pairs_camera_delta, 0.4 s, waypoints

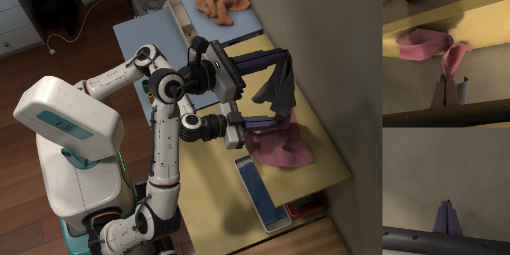R 186 -155 896, 90 -28 32, 41 79 -46, 2. L 248 -16 1187, 97 -7 23, -17 -86 48, 2. Base. Camera 1515, -9 -47 -88

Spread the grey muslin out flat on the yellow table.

R: position x=-1 y=-2 z=-4 rotation rx=+0.5 ry=+1.1 rz=-0.7 grip=-2 | L: position x=+2 y=+7 z=+14 rotation rx=+0.0 ry=-1.0 rz=+0.6 grip=-2 | base forward=+0 left=+0 turn_left=+0.0
